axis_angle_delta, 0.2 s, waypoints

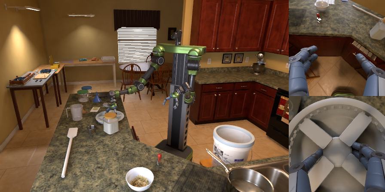R 744 -365 943, 50 3 -87, 7 -100 0, 72, tips 0 -43 145, 12 46 146, -12 46 146. L 562 229 1163, 77 0 -64, 0 -100 0, 99, tips 0 59 146, 12 -58 147, -12 -58 147. Base. Camera 2009 1031 1859, -75 -56 -35, -60 80 1

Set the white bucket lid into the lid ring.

right position: -0.1 -0.1 2.8; rotation: 0.90 -0.34 0.28 0.5; gripper: 5.8; thumb: 0.0 3.2 -0.8; index: 0.0 -2.8 -0.4; middle: 0.0 -2.8 -0.4
left position: 0.0 0.0 0.0; rotation: -0.13 0.98 -0.12 0.6; gripper: 10.0; thumb: 0.0 0.0 0.0; index: 0.0 0.0 0.0; middle: 0.0 0.0 -0.1
base: 0.0 0.0 0.0
